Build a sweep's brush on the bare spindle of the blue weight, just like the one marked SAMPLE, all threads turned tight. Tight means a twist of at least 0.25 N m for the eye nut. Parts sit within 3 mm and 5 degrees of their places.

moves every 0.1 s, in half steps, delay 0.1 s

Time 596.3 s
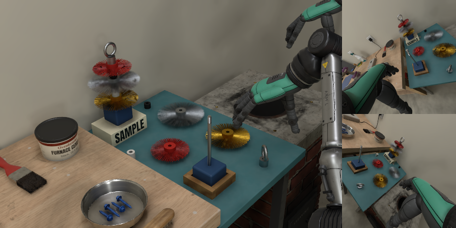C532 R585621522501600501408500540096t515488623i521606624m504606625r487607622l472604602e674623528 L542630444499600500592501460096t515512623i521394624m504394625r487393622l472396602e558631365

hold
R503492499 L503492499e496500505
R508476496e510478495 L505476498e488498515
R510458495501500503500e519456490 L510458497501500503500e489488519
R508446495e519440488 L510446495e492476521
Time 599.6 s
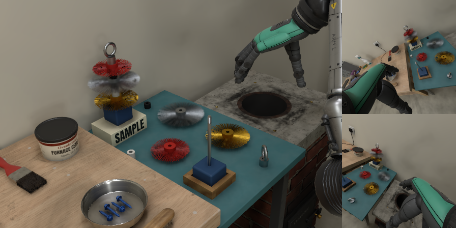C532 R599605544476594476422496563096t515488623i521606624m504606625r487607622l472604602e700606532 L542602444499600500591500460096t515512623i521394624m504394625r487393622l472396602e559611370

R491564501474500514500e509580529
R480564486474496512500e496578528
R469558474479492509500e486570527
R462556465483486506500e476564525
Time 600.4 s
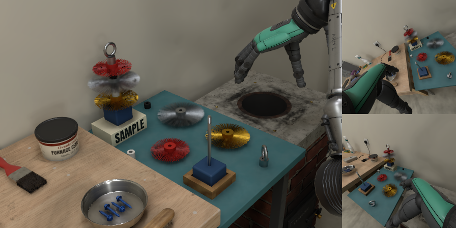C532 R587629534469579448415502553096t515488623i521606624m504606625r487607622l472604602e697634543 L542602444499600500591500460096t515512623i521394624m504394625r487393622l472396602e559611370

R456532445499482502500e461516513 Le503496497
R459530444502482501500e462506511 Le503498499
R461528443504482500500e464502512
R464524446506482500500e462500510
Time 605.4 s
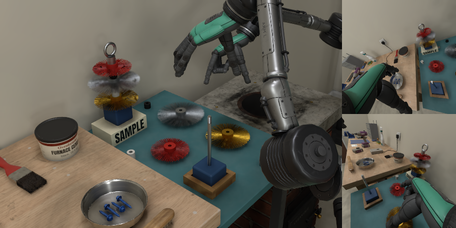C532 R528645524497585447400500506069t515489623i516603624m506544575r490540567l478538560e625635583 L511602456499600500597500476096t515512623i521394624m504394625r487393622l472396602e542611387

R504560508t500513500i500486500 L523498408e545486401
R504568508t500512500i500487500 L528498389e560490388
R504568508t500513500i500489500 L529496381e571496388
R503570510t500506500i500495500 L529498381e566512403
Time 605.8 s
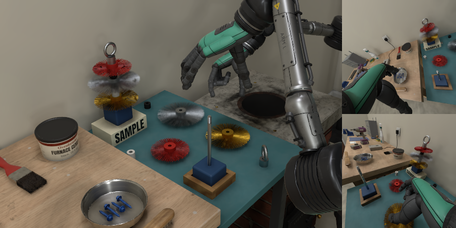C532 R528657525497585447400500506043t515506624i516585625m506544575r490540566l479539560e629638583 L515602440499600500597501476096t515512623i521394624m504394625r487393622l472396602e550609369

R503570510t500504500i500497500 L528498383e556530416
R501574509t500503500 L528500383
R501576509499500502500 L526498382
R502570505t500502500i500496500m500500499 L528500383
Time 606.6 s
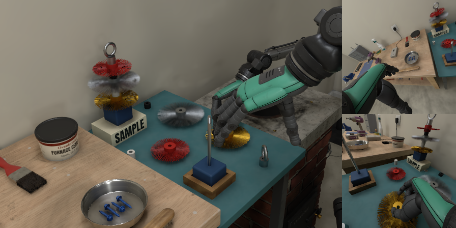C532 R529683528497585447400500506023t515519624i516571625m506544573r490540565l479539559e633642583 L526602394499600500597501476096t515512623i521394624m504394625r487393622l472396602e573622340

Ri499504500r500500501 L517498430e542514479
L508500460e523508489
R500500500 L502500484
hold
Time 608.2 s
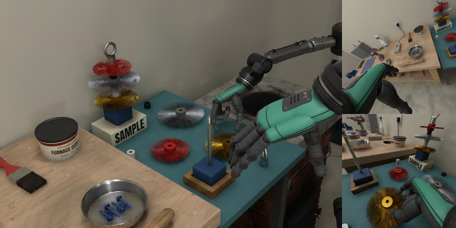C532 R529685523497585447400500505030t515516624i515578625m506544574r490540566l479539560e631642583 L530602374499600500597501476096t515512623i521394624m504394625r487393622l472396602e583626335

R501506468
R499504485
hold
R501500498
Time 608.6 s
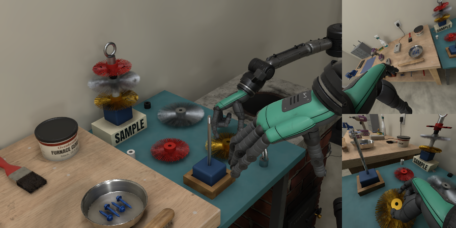C532 R529686516497585447400500505030t515516624i515578625m506544574r490540566l479539560e628643583 L530602374499600500597500476096t515512623i521394624m504394625r487393622l472396602e583626335

hold
hold
R500502500
R500506500
R502510501
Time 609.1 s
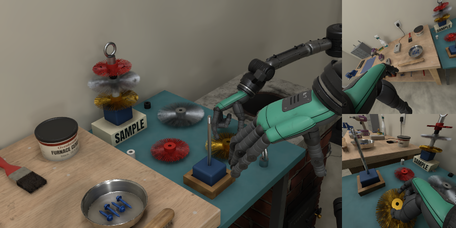C532 R529686516497585447400500505030t515516624i515578625m506544574r490540566l479539560e628643583 L530602374499600500597501476096t515512623i521394624m504394625r487393622l472396602e583626335

R502512501
R502512501
R500510500
R500510500
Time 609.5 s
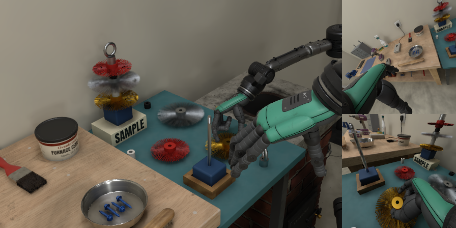C532 R529689516497585447400500505030t515516624i515578625m506544574r490540566l479539560e628644583 L530602374499600500597501476096t515512623i521394624m504394625r487393622l472396602e583626335

R500512500
R500512500
R500512500
R502512501
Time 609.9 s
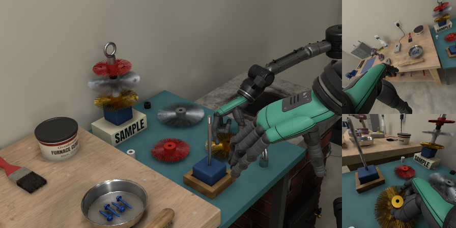C532 R529691516497585447400500505030t515516624i515578625m506544574r490540566l479539560e628644583 L530602374499600500597501476096t515512623i521394624m504394625r487393622l472396602e583626335

R500500500
hold
Rt498499500
hold
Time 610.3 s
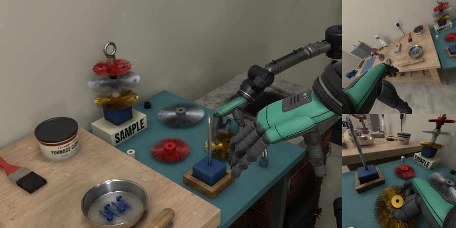C532 R529691516497585447400500505030t516516624i515578625m506544574r490540566l479539560e628644583 L530603374499600500597500476096t515512623i521394624m504394625r487393622l472396602e583626335

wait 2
Rt499501500i500498500
Rt499505500i500495500
hold
Ri500495500
R500500500t499504500i500496500
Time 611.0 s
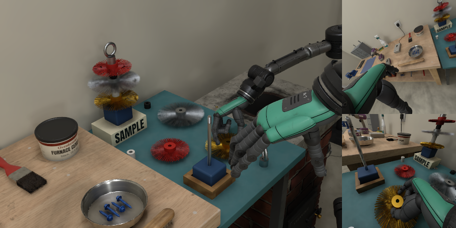C532 R529691516497585447400500505025t516518624i515574625m506544574r490540566l479539560e628644583 L530602374499600500597501476096t515512623i521394624m504394625r487393622l472396602e583626335

Rt499504500i500496500
Rt499504500i500496500
Rt499504500i500496500
Rt499504500i500501500
Rt499501500
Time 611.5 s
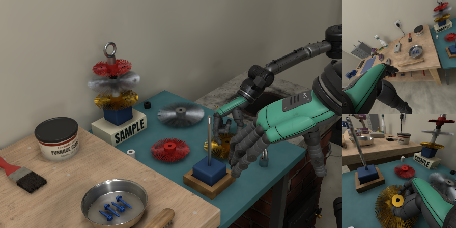C532 R529691516497585447400500505019t516523625i515570626m506544574r490540566l479539560e628644583 L530602374499600500597501476096t515512623i521394624m504394625r487393622l472396602e583626335

Rt500505499i501493499m500500499r500500499
Rt500510498i502485497m500500497r500500497l500500497
Rt500516496i502480495l501500497
Ri502482495m500500497r500500497
Rt501517495m500500497r500500497l501501498
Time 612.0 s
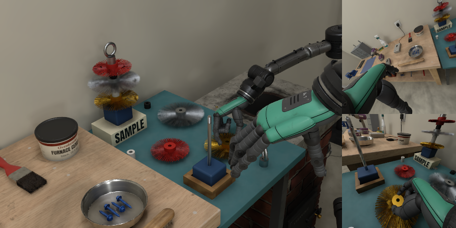C532 R529691516497585447400500505016t516524624i515568625m506544571r490540563l479539557e628644583 L530602374499600500597501476096t515512623i521394624m504394625r487393622l472396602e583626335

Rm500500497l501500498
Rm500500497r500500497l500500498
R500498500m500500497r500500497l500500498
R501482498
R500458496m500500497r500501497l500501498
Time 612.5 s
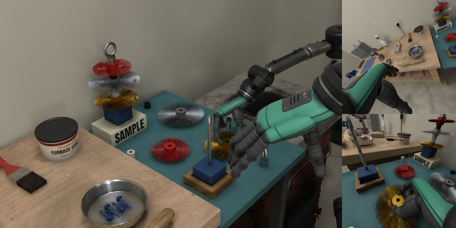C532 R529691516497585447400500505016t516525624i515568625m506544567r491540559l479540554e628644583 L530602374499600500597500476096t515512623i521394624m504394625r487393622l472396602e583626335

R493424489500492500500
R491400479500482500500
R485384471500472500500m500501498r499501499l500501499
R481382465500466500500
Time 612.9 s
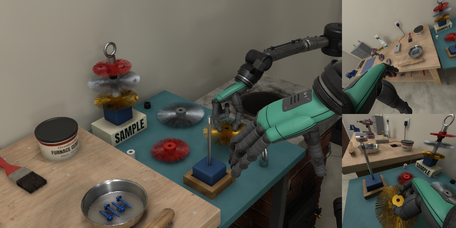C532 R528675513501585447400500497016t516525624i515568625m506544564r491541557l479541552e625642583 L530602374499600500597501476096t515512623i521394624m504394625r487393622l472396602e583626335

R480380463500464500500e428474486
R480380461500464500500r500502499e422468480
R480382456500464500500e417466471
R477388451500460500500e408466460
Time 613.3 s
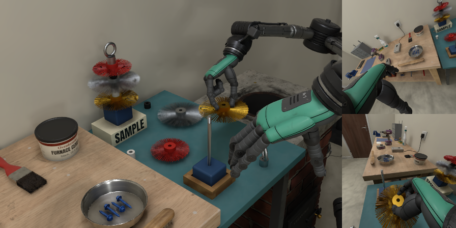C532 R524650505515585449404500472016t516525624i515568625m506545563r490543556l478541551e611637580 L530603374499600500597501476096t515512623i521394624m504394625r487393622l472396602e583626335

R469406433500466500500e404462448
R462432413500476500500
R461464409500484500500
R466490419500488500500
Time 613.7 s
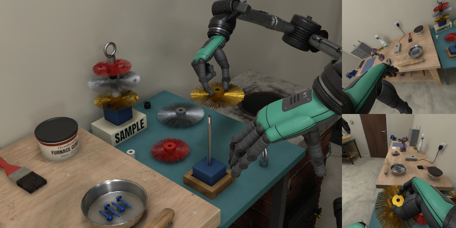C532 R518633490526585454413500451016t516525624i515568625m506545563r490543556l478541551e591630569 L530602374499600500597501476096t515512623i521394624m504394625r487393622l472396602e583626335

R475510442
R484520462
R492518480499500502500
hold
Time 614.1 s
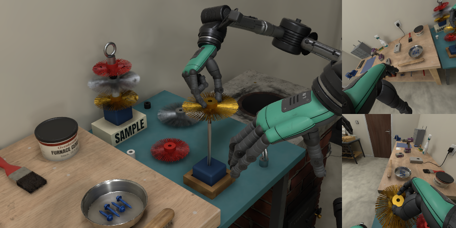C532 R513635479528585455415500448016t516525624i515568625m506545563r490543556l478541551e581629561 L530603374499600500597500476096t515512623i521394624m504394625r487393622l472396602e583626335

hold
hold
R500500500
R500504500
R498508499
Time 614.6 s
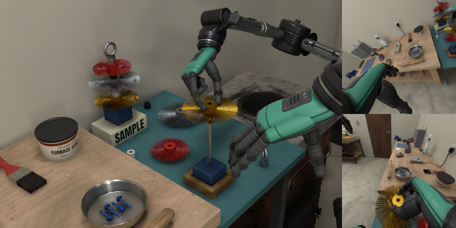C532 R513636479528585455415500447016t516525624i515568625m506545563r490543556l478541551e581629561 L530602374499600500597501476096t515512623i521394624m504394625r487393622l472396602e583626335

R498510499
R500512500
R502510501e505498504
R502506501
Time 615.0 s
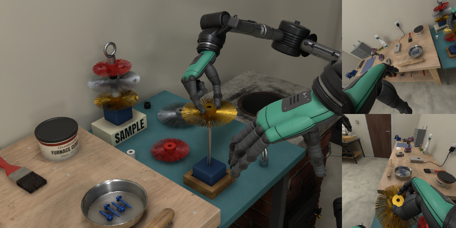C532 R512638479528585455415500447016t516525624i515568625m506545563r490543556l478541551e581630561 L530603374499600500597500476096t515512623i521394624m504394625r487393622l472396602e583626335

hold
hold
R500498500t503516496
R500502500
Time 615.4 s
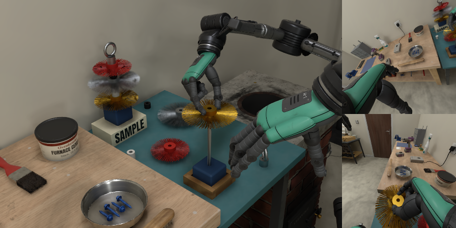C532 R512639479528585455415500447016t516525624i515568625m506545563r490543556l478541551e581630561 L530603374499600500597500476096t515512623i521394624m504394625r487393622l472396602e583626335

R500520500
R500540500
R500560500
R500570500
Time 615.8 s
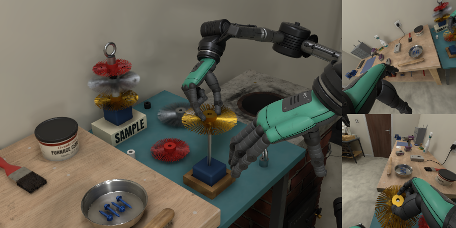C532 R512644479528585455415500448017t517525624i515568625m506545563r490543556l478541551e581632562 L530602374499600500597501476096t515512623i521394624m504394625r487393622l472396602e583626335

R502576501
R502574501t500517496e512526513
R500574500
R500572500
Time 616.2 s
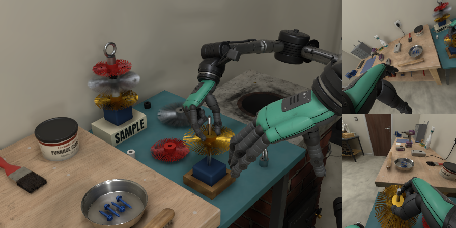C532 R512660479528585455415500447017t517525624i515568625m506545563r490543556l478541551e583639564 L530603374499600500597500476096t515512623i521394624m504394625r487393622l472396602e583626335

R500566500
R500558500
R502542501
R502526501t501512497i501488497
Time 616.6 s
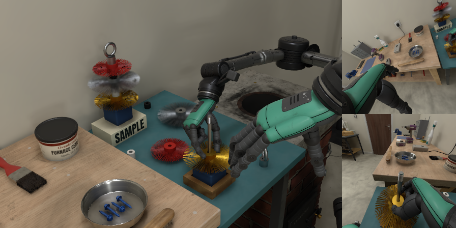C532 R512673479528585455415500447017t516525624i515568625m506545563r490543556l478541551e584645565 L530602374499600500597501476096t515512623i521394624m504394625r487393622l472396602e583626335

R501512498t500503499i500496499
Rt500499500i500501500
Rt500499500
Rt500499500i500502500
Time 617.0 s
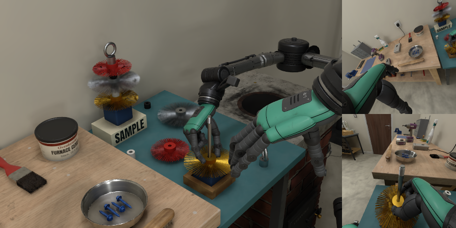C532 R512676478528585455415500448019t516523624i515570625m506545563r490543556l478541551e585646565 L530602374499600500597501476096t515512623i521394624m504394625r487393622l472396602e583626335

Rt500498500i500502500
Rt500494500i501506500m500499502r500499502l500499502
Rt499492500i500507500m500499506r500498504
Rt499492500i500505500r500497505l500498505
Rt499494500m500500506r500499505l500499503
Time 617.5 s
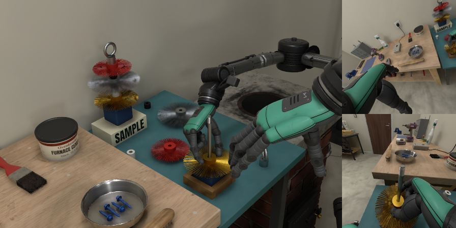C532 R512676478528585455415500448028t516517624i515577625m506544567r490542559l478540553e584646565 L530603374499600500597500476096t515512623i521394624m504394625r487393622l472396602e583626335

Rm500500506r500500504
Rr500501503l501500502
Rt499500500m500500503r500500502
Rr500500502
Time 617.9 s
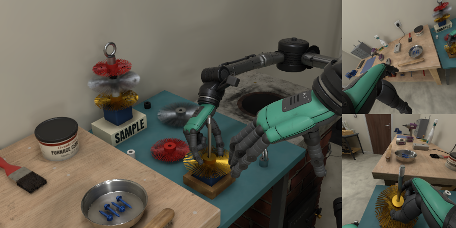C532 R512676478528585455415500448032t515513624i515577625m506544573r490541563l478539556e584646565 L530602374499600500597501476096t515512623i521394624m504394625r487393622l472396602e583626335

Rt499501500l500500502
R499496504t499500500i500502500r500499501
R486484514t499501500r500499501
R467474526t500503500i500497500e490486492
R437476539500502500500t501505500i500495500e476488478
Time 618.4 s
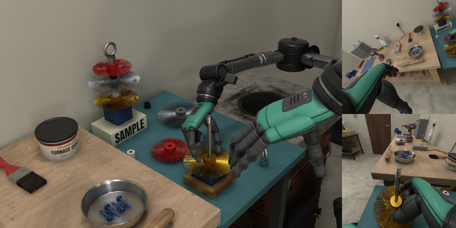C532 R510674480528585455415500447033t514513624i515579625m506544574r490540566l478539559e584646565 L530602374499600500597501476096t515512623i521394624m504394625r487393622l472396602e583626335

R417484546500510500500t501505500e470492472
R423496540500534500500t500505500i500496500e489490490
R441504534500558500500t500504500i500497500e512480513
R448506532499570502500t500504500
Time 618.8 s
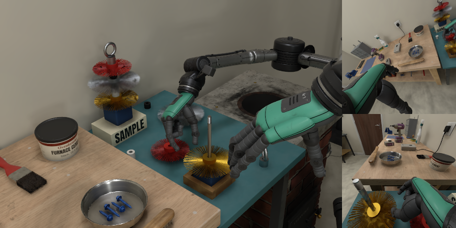C532 R495672488521585451408501461024t515519624i515573625m506544574r490540566l478539559e580644561 L530603374500600500597500476096t515512623i521394624m504394625r487393622l472396602e583626335

R443508532499574502500t500504499i500496499
R434510533501574503500t500501500i500499500
R431512532501574503500t500503500i500496500
R431512532499574502500t501508499i501491499m500500497r500500498l501500498
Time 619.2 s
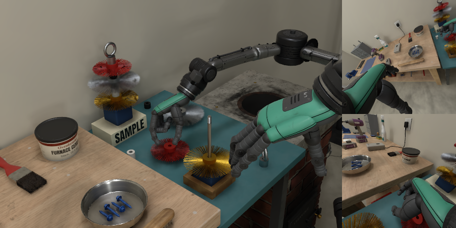C532 R482674495494585448401500512019t515523624i515571625m506544574r490540566l478539559e582639563 L530602374499600500597501476096t515512623i521394624m504394625r487393622l472396602e583626335

R433512531499574502500t500502500i500498500m499500500r499500500l501500500e465482462
R442512525500574500500t499497500i499504500m500500501r500500501l500500501
R450512520502570501500t499495501
R455516518501558503500
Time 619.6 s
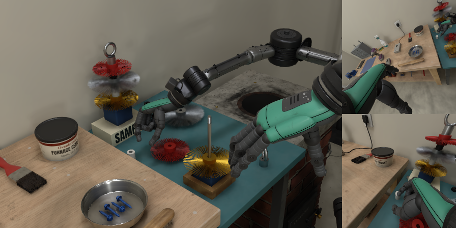C532 R468677502469585457419501559017t515524624i515569625m506544574r490540566l479539559e575635556 L530602374499600500597501476096t515512623i521394624m504394625r487393622l472396602e583626335

R457524518501544503500
R467536515500526500500
R477540511e486512476
R489528507
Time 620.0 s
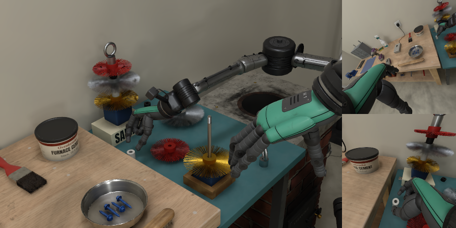C532 R459683506459585467438501578020t515523624i515571625m506544574r490540566l478539560e569638546 L530603374499600500597501476096t515512623i521394624m504394625r487393622l472396602e583626335

R495510502
hold
hold
hold
R500504500
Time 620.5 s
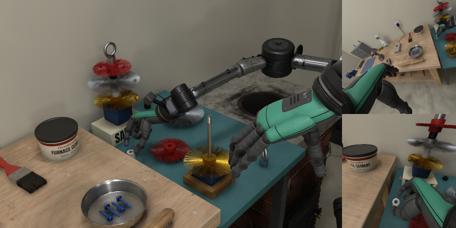C532 R458686506459585467438500578020t515523624i515571625m506544574r490540566l478539560e568639544 L530602374499600500597501476096t515512623i521394624m504394625r487393622l472396602e583626335

R500510500
R498520499
R500528500
R500522500
